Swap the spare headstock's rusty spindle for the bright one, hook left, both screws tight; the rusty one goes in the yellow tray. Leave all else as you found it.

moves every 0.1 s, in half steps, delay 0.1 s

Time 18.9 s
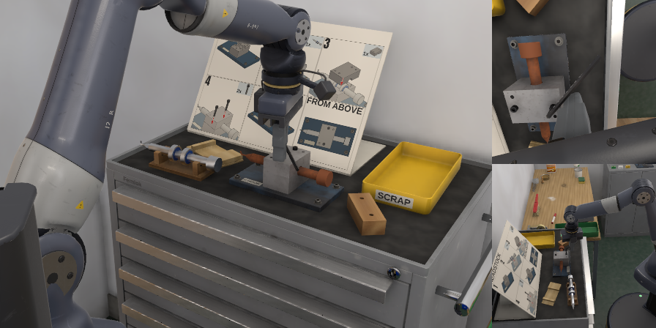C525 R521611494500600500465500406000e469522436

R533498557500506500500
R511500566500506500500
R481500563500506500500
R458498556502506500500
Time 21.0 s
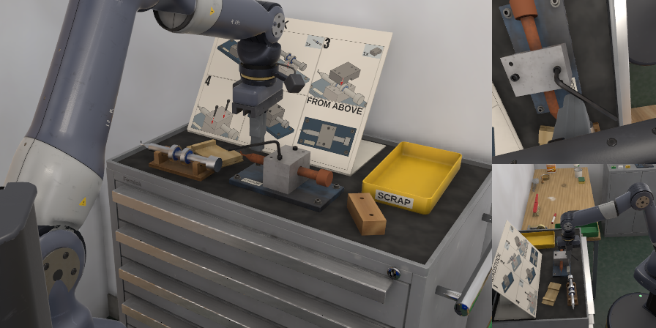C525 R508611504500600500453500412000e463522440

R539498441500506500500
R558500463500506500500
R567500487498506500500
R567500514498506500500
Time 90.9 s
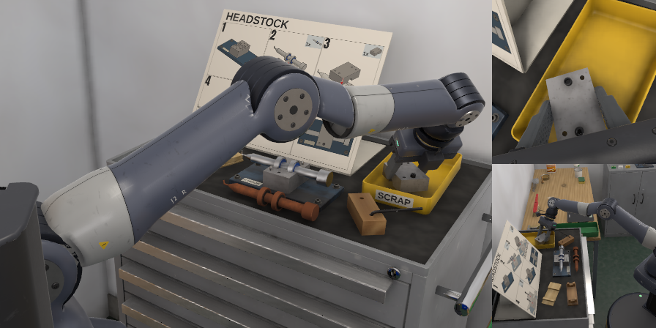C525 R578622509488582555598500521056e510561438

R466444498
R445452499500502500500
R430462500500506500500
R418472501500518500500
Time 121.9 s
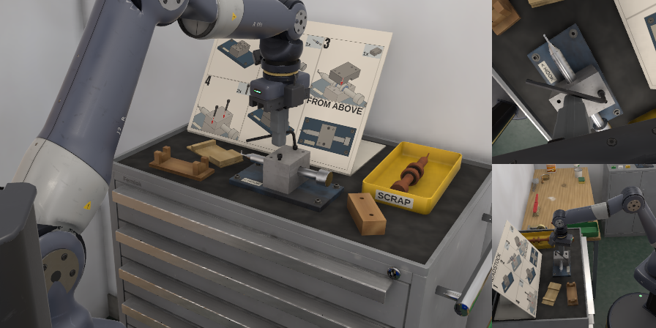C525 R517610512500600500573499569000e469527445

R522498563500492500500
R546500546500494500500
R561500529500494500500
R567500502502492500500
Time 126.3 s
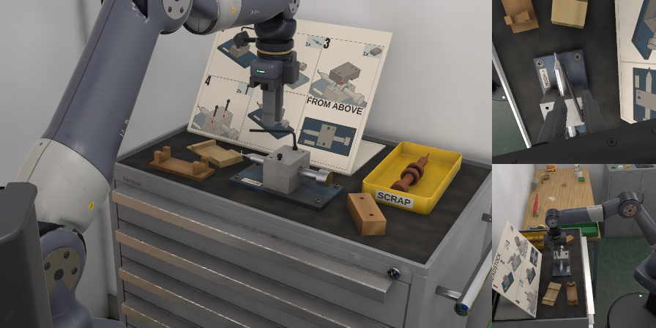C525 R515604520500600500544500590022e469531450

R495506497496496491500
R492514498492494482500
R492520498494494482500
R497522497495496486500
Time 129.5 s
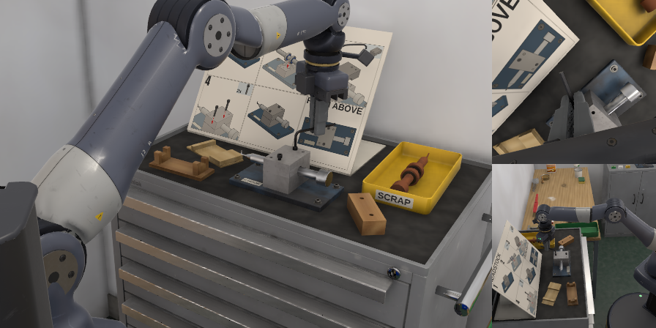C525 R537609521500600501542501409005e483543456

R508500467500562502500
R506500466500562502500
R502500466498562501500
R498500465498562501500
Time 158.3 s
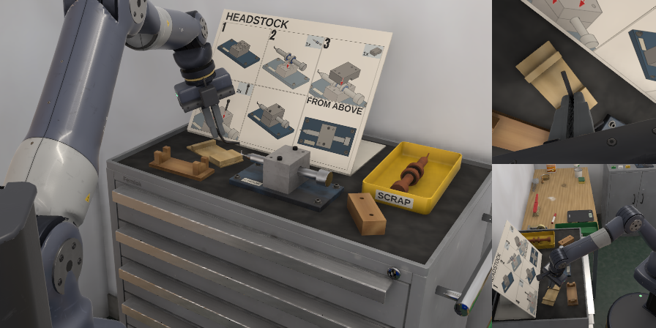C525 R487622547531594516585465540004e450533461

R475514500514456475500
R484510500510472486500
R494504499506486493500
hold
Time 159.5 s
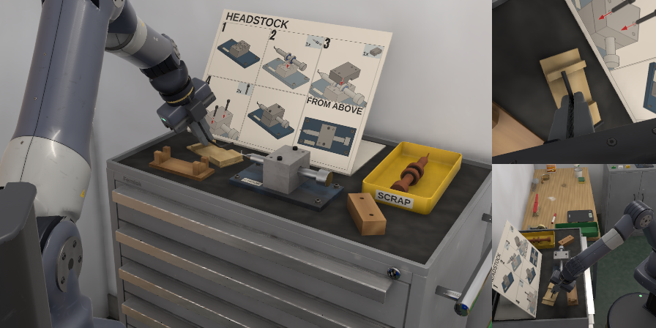C525 R483625547538587531567451555004e447529457

hold
R500506498
R500514500
R502520500
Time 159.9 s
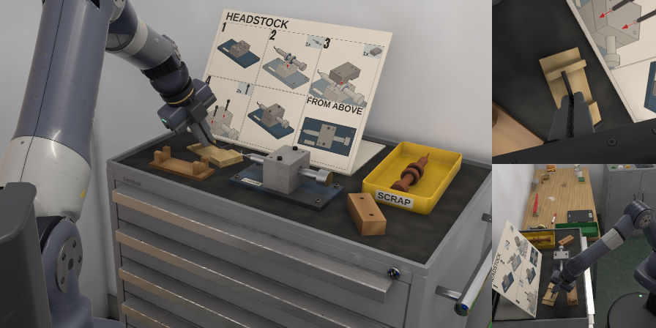C525 R483626547538587531567451555004e447530458

R502518500498500500500
R500514500
R498508500
R500504498
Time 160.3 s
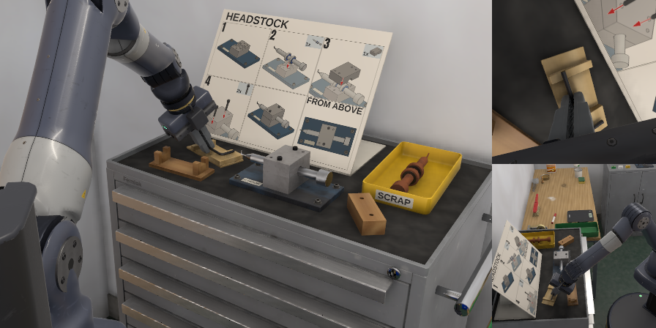C525 R484630548538587530567452556004e448531460

R500502498
R500502498
hold
hold
R500502498501500502510
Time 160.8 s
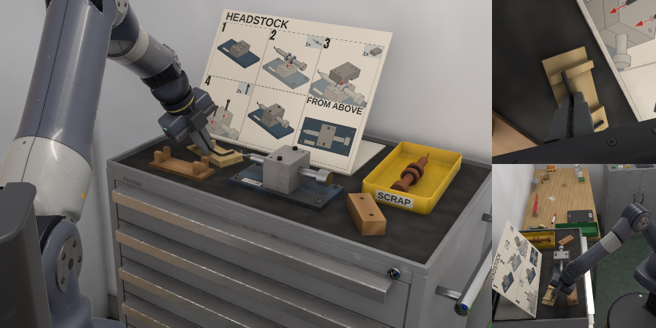C525 R484630548538587530567451556004e447532460

R500502498501500502507
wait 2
R499502498
R499500498
R497496495
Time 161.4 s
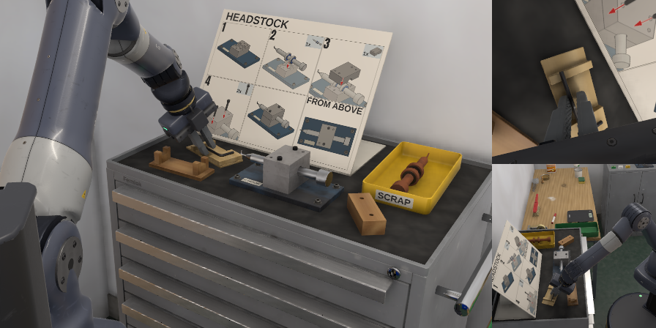C525 R484630548538587531567451556011e448531460

R495490495
R494482492
R490476489
R487464487
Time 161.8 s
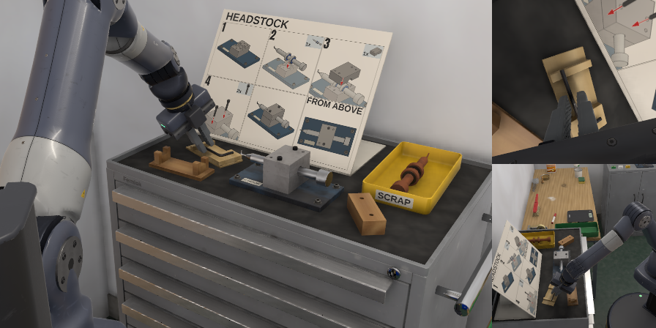C525 R482628547537588531568452556011e447530459

R485450486
R487440487
R489430487
R490422489500500500540
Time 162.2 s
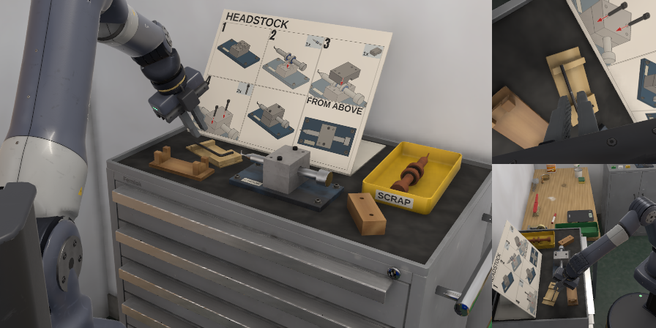C525 R479614544537588531568452556011e444524451

R492420490500500500540
R496432493500500500540
R495450495500500500534
R497472497
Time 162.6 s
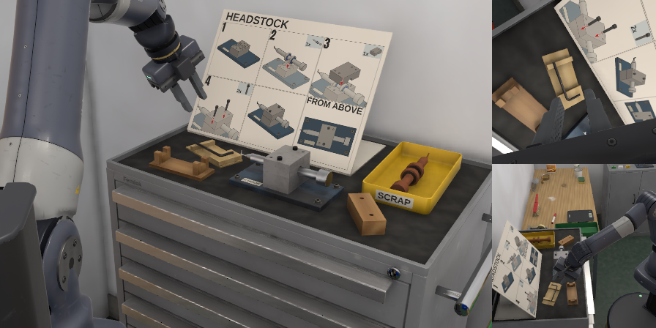C525 R478601543537587531568452555034e443521446

hold
hold
hold
hold
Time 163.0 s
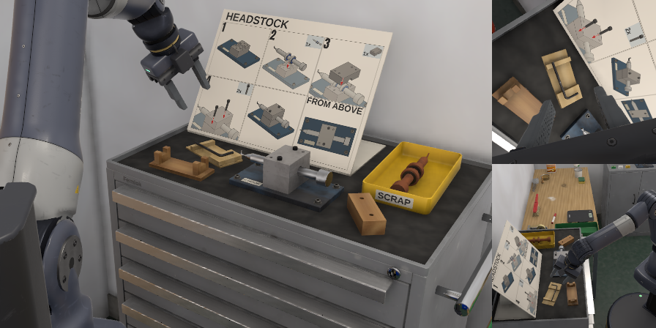C525 R477599543537587531568452556055e443520445

hold
hold
hold
hold
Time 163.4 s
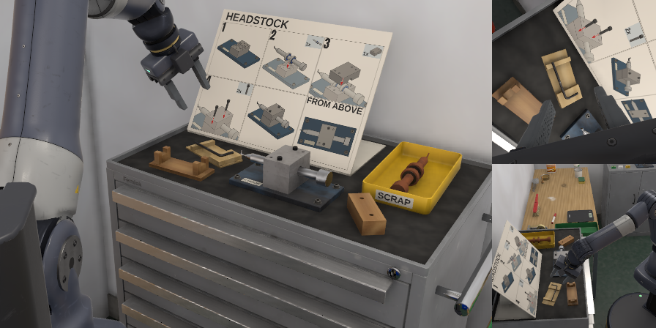C525 R477599543537587531568452556055e443520445

hold
R500498498
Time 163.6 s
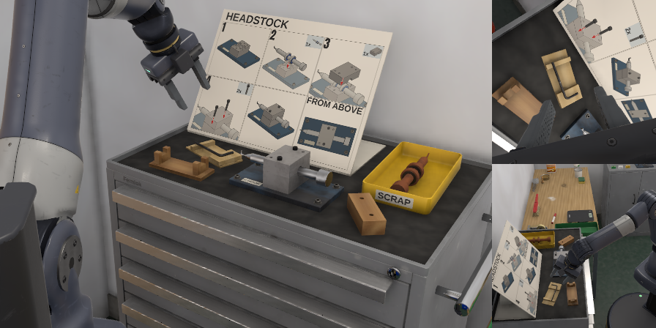C525 R477599543537587531568452556055e443520445

done
